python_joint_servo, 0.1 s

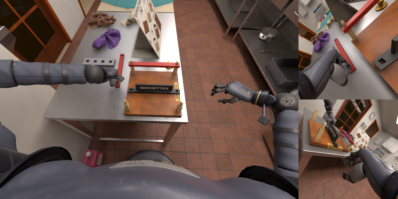R joints -7 36 18 110 88 -72 -55, 449 -298 72, 25 33 -91, 55 73 42, 34, tips 15 22 125, 24 71 126, 6 72 125, -10 40 66, -21 39 60. L joints 84 56 -114 113 32 -51 81, 522 229 21, 1 0 -100, -100 7 -1, 0, tips 21 -44 80, 17 -50 125, 6 -43 75, -10 -40 66, -22 -39 60. Torso joints 701. Base. Head 5 60. Camera 116 6 576, 50 4 -87, 9 -100 0
right.servo_j([-0.117, 0.623, 0.313, 1.913, 1.542, -1.251, -0.959])
right.gripper.move(0.034)
right.move_thumb(0.015, 0.022, 0.125)
right.move_index(0.024, 0.071, 0.126)
right.move_middle(0.006, 0.072, 0.125)
right.move_ring(-0.010, 0.040, 0.066)
right.move_little(-0.021, 0.039, 0.060)
left.servo_j([1.465, 0.972, -1.998, 1.976, 0.560, -0.884, 1.419])
left.gripper.move(0.000)
left.move_thumb(0.021, -0.044, 0.080)
left.move_index(0.017, -0.050, 0.125)
left.move_middle(0.006, -0.043, 0.075)
left.move_ring(-0.010, -0.040, 0.066)
left.move_little(-0.022, -0.039, 0.060)
torso.move(0.701)
base.move(0.000, 0.000, 0.000)
head.move(0.087, 1.047)

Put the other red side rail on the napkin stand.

right.servo_j([-0.116, 0.624, 0.313, 1.914, 1.541, -1.251, -0.957])
right.move_thumb(0.015, 0.022, 0.124)
right.move_index(0.024, 0.072, 0.125)
right.move_ring(-0.010, 0.040, 0.065)
left.servo_j([1.463, 0.973, -1.997, 1.974, 0.564, -0.882, 1.414])
left.move_index(0.017, -0.049, 0.125)
left.move_middle(0.007, -0.043, 0.074)
head.move(0.088, 1.047)
